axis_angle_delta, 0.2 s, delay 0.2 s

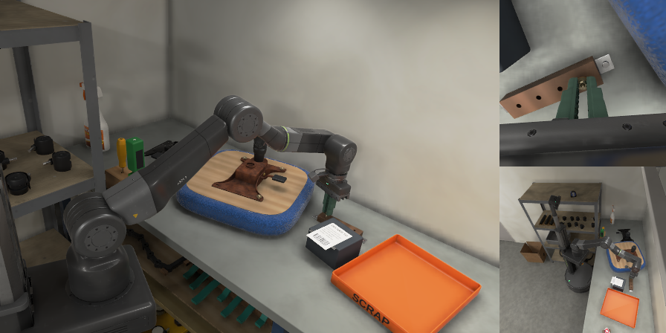R 784 2 979, 0 0 -100, -5 100 0, 10. Base. Camera -21 -822 1711, 45 76 -47, 88 -46 9

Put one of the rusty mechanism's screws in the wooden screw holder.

position: 0.0 0.0 -0.5; gripper: 0.7
base: 0.0 0.0 0.0
